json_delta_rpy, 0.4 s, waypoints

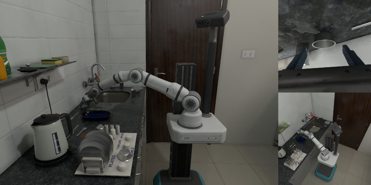R -269 -813 904, -40 -59 -71, 83 -56 0, 86. Base. Camera 1129 -304 1419, -96 -3 -29, -3 100 -2

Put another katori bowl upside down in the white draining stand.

{"arm": {"position": {"x": -22.1, "y": -32.6, "z": -37.3}, "rotation": {"roll": -0.2, "pitch": -0.2, "yaw": 1.2}}, "base": {"forward": -0.1, "left": 0.0, "turn_left": 0.0}}
